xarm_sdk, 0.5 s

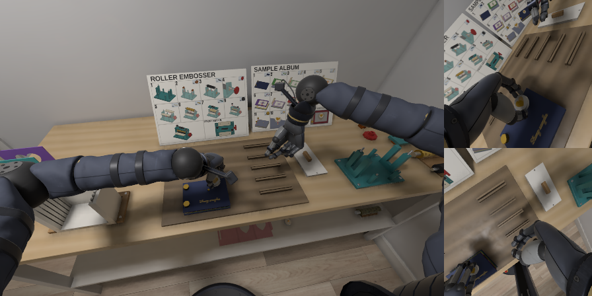R 485 -235 150, -22 68 -70, 21 -67 -72, 2, tips 15 38 124, 24 55 125, 6 56 125, -10 40 66, -21 39 59. L 473 -51 71, 0 -1 -100, -84 54 -1, 33, tips 15 -18 124, 24 -65 125, 6 -66 125, -10 -43 56, -22 -42 51. Base. Head -10 46. Camera 130 -14 574, 69 -12 -72, -17 -98 0
right.set_servo_cartesian([485.3, -235.0, 149.6, -134.2, 0.1, 17.5])
right.set_gripper_position(18)
right.move_thumb(15.3, 38.2, 123.9)
right.move_index(23.8, 55.1, 125.2)
right.move_middle(6.3, 55.5, 125.0)
right.move_ring(-9.8, 40.1, 65.9)
right.move_little(-21.1, 39.3, 59.5)
left.set_servo_cartesian([473.3, -51.3, 70.8, -179.4, -0.5, -122.7])
left.set_gripper_position(292)
left.move_thumb(15.1, -17.8, 124.4)
left.move_index(23.9, -65.3, 125.1)
left.move_middle(6.0, -66.3, 125.3)
left.move_ring(-10.1, -43.3, 55.7)
left.move_little(-21.9, -41.9, 50.9)
base.move(0.0, 0.0, 0.0)
head.move(-10.0, 45.8)

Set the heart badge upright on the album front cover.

right.set_servo_cartesian([485.3, -235.5, 149.5, -134.3, 0.1, 17.6])
right.move_thumb(15.1, 37.8, 123.9)
right.move_index(23.9, 54.9, 125.2)
right.move_middle(5.6, 55.4, 125.3)
right.move_ring(-9.9, 40.2, 65.6)
right.move_little(-20.9, 39.2, 59.5)
left.set_servo_cartesian([457.4, -26.0, 59.9, -180.1, -0.3, -111.5])
left.set_gripper_position(160)
left.move_thumb(16.1, -33.5, 121.6)
left.move_index(23.1, -59.3, 123.4)
left.move_middle(5.8, -58.4, 122.4)
left.move_ring(-10.2, -43.5, 55.5)
left.move_little(-21.2, -41.1, 51.5)
